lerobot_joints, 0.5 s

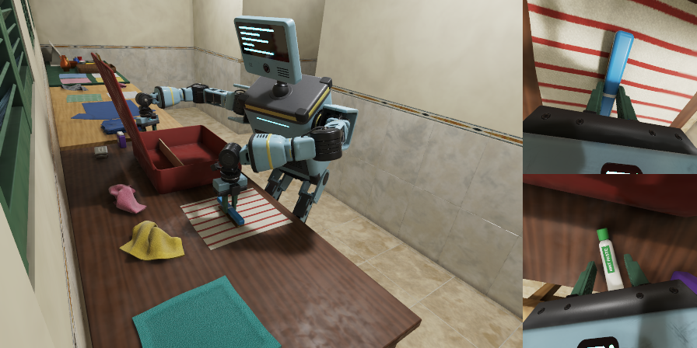R joints 134 100 -105 81 -84 91 68, 330 -679 34, -1 14 -99, 100 6 0, 50. L joints 131 23 -108 88 -79 76 132, 551 99 37, -1 -1 -100, -94 35 0, 23. Torso joints 355. Base. Camera 1250 728 654, -73 -52 -45, -60 79 6
{"right_j1.pos": 133.6, "right_j2.pos": 99.5, "right_j3.pos": -104.7, "right_j4.pos": 81.1, "right_j5.pos": -84.2, "right_j6.pos": 90.6, "right_j7.pos": 68.1, "right_grip.pos": 46, "left_j1.pos": 130.6, "left_j2.pos": 22.8, "left_j3.pos": -107.9, "left_j4.pos": 88.0, "left_j5.pos": -79.5, "left_j6.pos": 75.9, "left_j7.pos": 132.0, "left_grip.pos": 21, "t1.pos": 355.4, "forward.pos": 0.0, "left.pos": 0.0, "turn_left.pos": 0.0}

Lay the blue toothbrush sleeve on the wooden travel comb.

{"right_j1.pos": 136.6, "right_j2.pos": 100.0, "right_j3.pos": -109.3, "right_j4.pos": 82.0, "right_j5.pos": -84.7, "right_j6.pos": 88.8, "right_j7.pos": 68.7, "right_grip.pos": 46, "left_j1.pos": 129.7, "left_j2.pos": 22.6, "left_j3.pos": -108.3, "left_j4.pos": 87.9, "left_j5.pos": -80.2, "left_j6.pos": 75.1, "left_j7.pos": 132.3, "left_grip.pos": 18, "t1.pos": 354.6, "forward.pos": 0.0, "left.pos": -0.1, "turn_left.pos": 0.0}
